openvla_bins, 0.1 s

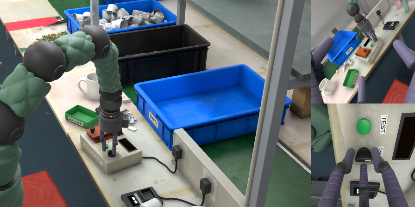R -163 162 1894, -4 86 51, 45 -44 78, 34. L -546 -80 1802, 97 25 -6, -21 60 -77, 102. Camera 1209, 4 -86 -52

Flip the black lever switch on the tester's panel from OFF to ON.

128 128 128 128 128 128 85 128 128 128 128 128 128 255
